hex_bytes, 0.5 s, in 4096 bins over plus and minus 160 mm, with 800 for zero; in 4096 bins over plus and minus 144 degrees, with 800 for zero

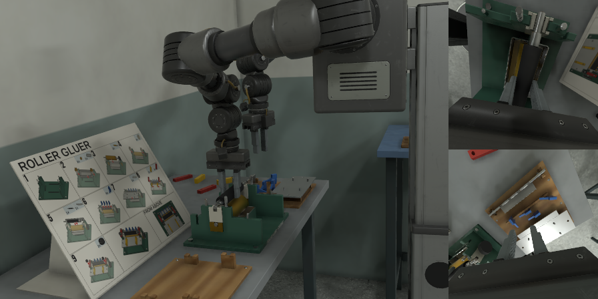R 95 366 1658, 0 100 0, 71 0 70, 29. L -10 420 1364, 1 100 0, -93 0 37, 29. Base. Camera 527, -1 21 98, 100 7 0

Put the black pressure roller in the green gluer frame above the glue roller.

800800800800800800BB57F8807856800800800D4E800800800
